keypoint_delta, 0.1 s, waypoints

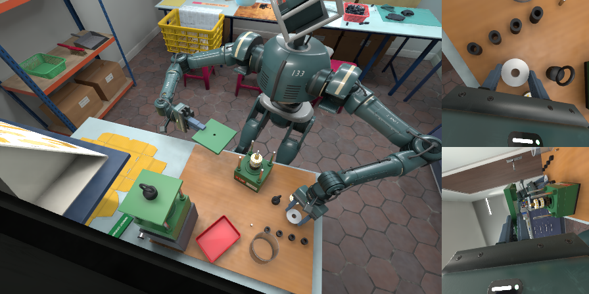R -75 568 496, 81 1 -58, -1 100 0, 9. L 276 777 234, -33 92 -22, -53 1 85, 54. Base. Camera 816, -1 81 59, 100 1 0

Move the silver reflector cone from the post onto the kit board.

R500502500500506501501488501 L500505500501499494497500505 B500500500
